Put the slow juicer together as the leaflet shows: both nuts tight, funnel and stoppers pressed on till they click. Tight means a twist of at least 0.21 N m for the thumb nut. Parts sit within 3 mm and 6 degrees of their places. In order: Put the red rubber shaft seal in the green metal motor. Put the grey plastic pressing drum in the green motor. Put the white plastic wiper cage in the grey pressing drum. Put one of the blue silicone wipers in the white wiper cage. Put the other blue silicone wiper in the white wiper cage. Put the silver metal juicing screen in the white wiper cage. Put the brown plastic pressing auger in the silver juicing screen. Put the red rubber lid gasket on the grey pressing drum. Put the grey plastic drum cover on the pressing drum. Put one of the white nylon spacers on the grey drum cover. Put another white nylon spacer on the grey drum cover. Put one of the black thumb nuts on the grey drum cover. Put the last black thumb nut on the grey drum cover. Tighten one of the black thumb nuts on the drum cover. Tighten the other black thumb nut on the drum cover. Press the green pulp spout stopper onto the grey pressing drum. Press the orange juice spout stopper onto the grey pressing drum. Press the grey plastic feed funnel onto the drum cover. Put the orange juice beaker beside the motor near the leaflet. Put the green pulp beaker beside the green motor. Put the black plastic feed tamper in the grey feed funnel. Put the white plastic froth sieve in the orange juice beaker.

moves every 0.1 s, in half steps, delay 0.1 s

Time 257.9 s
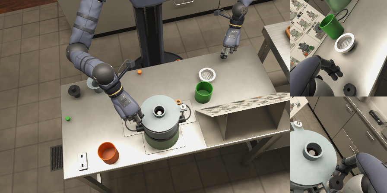C561 R468727355501600501565500424024t515527624i524567625m506566625r490543556l478542551e405716426 L580781467500600500533500594045t515483624i523424625m506424626r490459566l478461560e625679536

hold
hold
Rt501511497i499495499m500494498 L500520500
Rt500504499i500498499m500498499 L500540500503500500500
Rt500499500i500501500m500501500 L500546500
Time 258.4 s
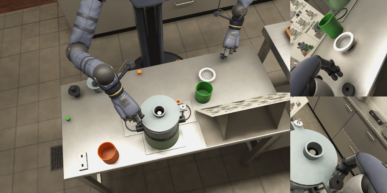C561 R468728355501600500565500424025t515527624i524567625m507566625r490543556l478542551e405716426 L580785467500600500533500594045t515483624i523424625m506424626r490459566l478461560e625680535

Rt500498500i500502500m500502500 L498540499
Rt500497500i500503500m500503500 L500524500
R499502502t500497500i500503500m500503500
hold
Rt500498500m500502500r500498503l500499504
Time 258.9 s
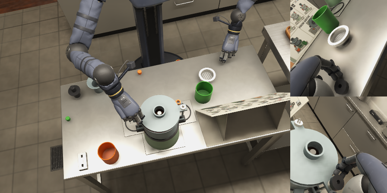C561 R468729355501600501565500424032t515523624i524571625m507570625r490543556l478542551e405716426 L580791467500600501533499594045t515483624i523424625m506424626r490459566l478461560e625686533

Rm500502500r500498506l500499503 Lt500496500i500503500m500505499
Rr500499504l501498506 Lt500495500i500504500
Ri500501500r500500502l500500503 Li500504500m500505500
Rr500500502l500500503 Lt500496500i500504500m500504500
Rl500500502 Lt500496500i500504500m500504500
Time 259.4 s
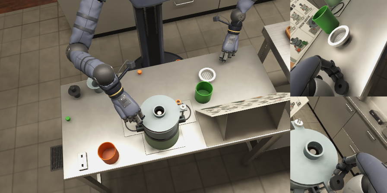C561 R468729355501600501565500424035t515522624i524572625m507572625r490541561l478540556e405716426 L580791467500600501533499594036t515479624i523428625m506429625r490459566l478461560e625686533

Rr500500502 Li500504500m500505500
Rr500500502 Lt500496500i500504500m500504500
Rr500500502l501500501 Lt500496500i500504500m500504500
Rr500500502 Lt500501500i500504500m500499500
Lt500496499i500501500m500502499r500500499l501500499
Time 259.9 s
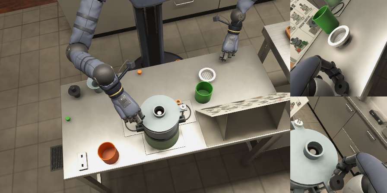C561 R468728355501600501565500424035t515522624i524572625m507572625r490541564l478540558e405716426 L580791467500600501533499594027t515475625i524433625m506434625r490459566l478461560e625686533

Rr500499501l500499501 Lt501490497i500503499m500504498r500500497l501499498
Rr500499501 Lt501486497i499503499m500506498l501500497
L498496499t501488497i499505498r500500497l501500497
L497480498i499506498m500506498r499500497l500500497
L495462491
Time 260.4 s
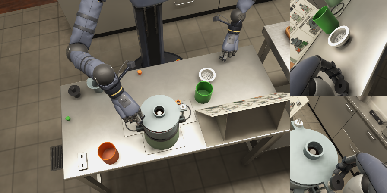C561 R468728355501600501565500424035t515522624i524572625m507572625r490540566l478539559e405716426 L580791467500600501533499594025t515474624i523433625m507434625r491459563l479461557e625686533

L482444471t501488498r500500497l500500498
L470432451t501488497m499506498l501499498
L459430435500500500500r500499497l501499498e507494462
L455434427t501487497i499506499l500499498e506500446
L453436423m500507498r500499497
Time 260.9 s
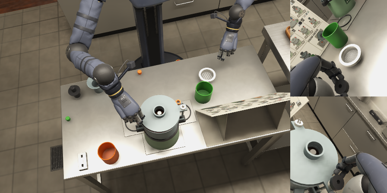C561 R468728355501600501565500424035t515522624i524572625m507572625r490540566l478539560e405716426 L572774455500600500533500594025t515474624i523433625m506434625r490459559l479460553e626682529

L452438422
L451438419i499507498r500499498l500499499
L451440419
L451442419
L450442418e484494407
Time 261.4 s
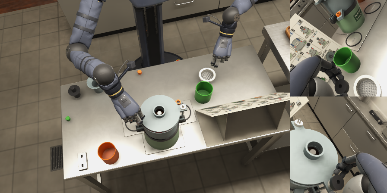C561 R468728355501600501565500424035t515522624i524572625m507572625r490540566l478539560e405716426 L559757434500600501533499594025t515474624i523433625m506435625r490458556l478459551e626684509

L450442418
L450444418
L450446418500498500500
L450446418
L451446416e457476416
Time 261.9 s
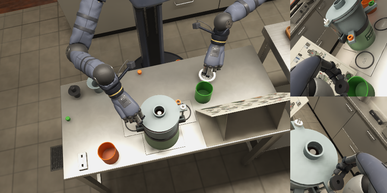C561 R468728355501600501565500424035t515522624i524572625m507572625r490540566l478539560e405716426 L545742411500600501533499595025t515474624i523433625m506435625r490458556l478459551e618682484

L449446415e453474420
L448448417e446474423
L448450417
L448450414
L448452414
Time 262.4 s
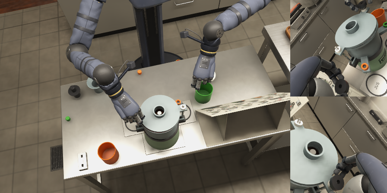C561 R468728355501600501565500424035t515522624i524572625m507572625r490540566l478539560e405717426 L531728388500600501533499595025t515474624i523433625m506435625r490458556l478459551e604675462

L448458414
L449464415
L457482431
L469500448t500487497i500506499m500506498r499499500e450498474
L486518472e471504485
